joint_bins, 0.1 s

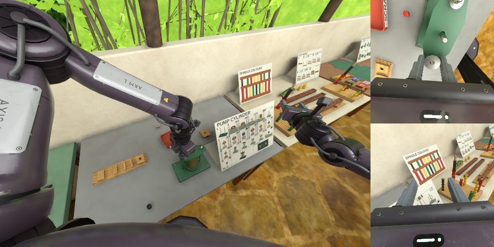R joints 77 87 -96 115 12 -42 -93, 618 -424 356, 95 -24 -18, -24 -97 0, 61. L joints 122 12 -130 112 -49 17 -38, 411 47 194, 0 0 -100, -68 -73 0, 31. Torso joints 820. Base. Camera 135 5 710, 67 7 -74, 10 -99 0

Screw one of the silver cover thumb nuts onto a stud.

129 128 129 128 127 128 129 142 129 128 128 128 128 129 83 47 127 128 128 128
